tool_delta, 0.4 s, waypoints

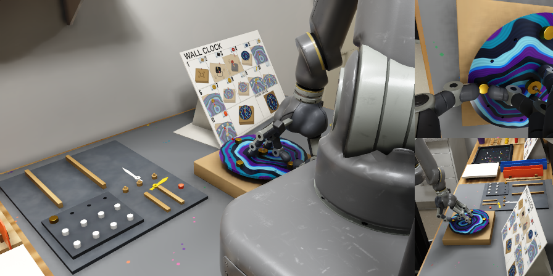R 194 459 784, -9 99 10, -67 -14 73, 11, tips 0 -19 157, 30 95 176, 0 16 158, -30 95 176. Base. Camera 529, 0 44 90, 100 1 0

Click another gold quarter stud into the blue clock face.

R501501498505500500489t500505499i500499500m500491499r500499500 B500500500
